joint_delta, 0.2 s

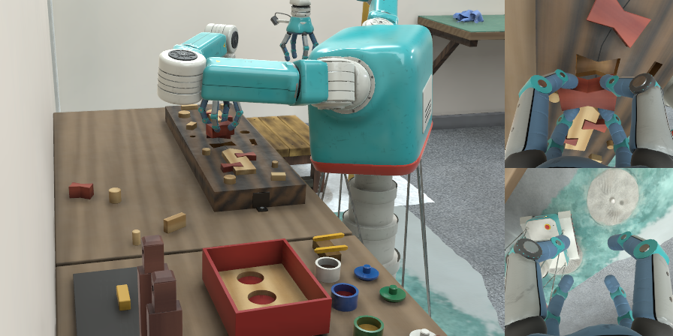R joints 105 107 -80 131 -65 92 8, 342 -382 181, -1 -1 -100, -79 -61 2, 60, tips 0 -36 123, 36 0 123, 0 37 123, -37 0 124. L joints 87 55 -62 125 -82 95 4, 385 154 104, -1 0 -100, 7 -100 -1, 38, tips 0 26 122, 25 0 122, 0 -25 122, -25 0 122. Torso joints 316. Base. Camera -213 1623 599, 31 -88 -36, -94 -34 3

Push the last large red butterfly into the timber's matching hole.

R500500500500500500500499t500500500i501500501m500500500r500500500 L503474491489487494463485t500469481i458500467m500541468r542500467 B500500500
